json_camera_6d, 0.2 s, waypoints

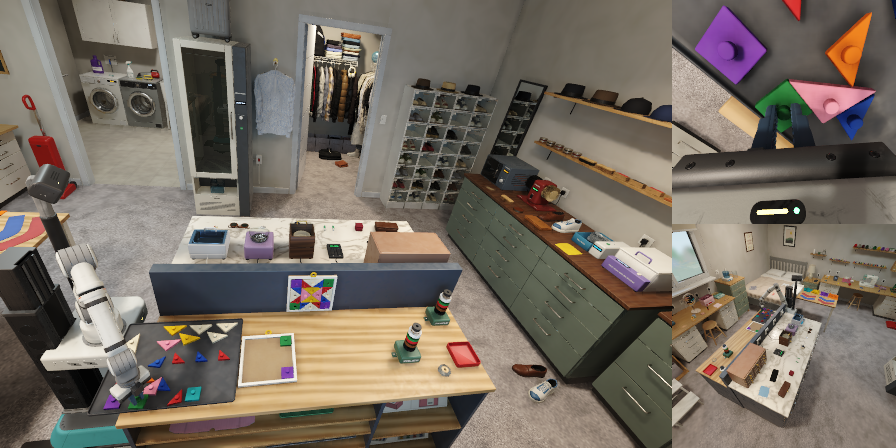R -727 639 1126, -12 84 53, 49 -41 77, 14. Base. Camera 1255, 13 -84 -53
{"arm": {"position": [-0.727, 0.639, 1.126], "rotation": [-0.864, -0.347, 0.364, 0.489, -0.413, 0.768], "gripper": 0.014}, "base": [0.000, 0.000, 0.000]}

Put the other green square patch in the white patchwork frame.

{"arm": {"position": [-0.724, 0.627, 1.118], "rotation": [-0.864, -0.347, 0.364, 0.489, -0.412, 0.768], "gripper": 0.000}, "base": [0.000, 0.000, 0.000]}
